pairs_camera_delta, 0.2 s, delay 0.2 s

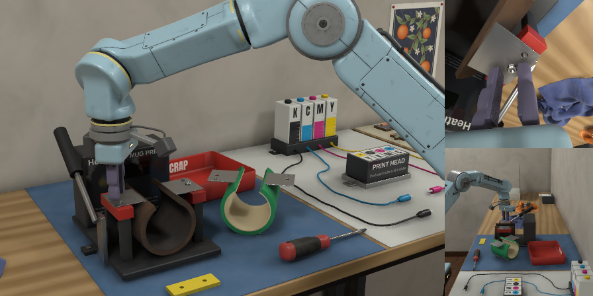R -173 69 975, -1 95 31, -12 31 -94, 18. Camera 497, 0 -95 -31

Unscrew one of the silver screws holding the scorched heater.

position x=-5 y=-2 z=+4 rotation rx=-0.1 ry=+48.4 rz=+15.2 grip=-1
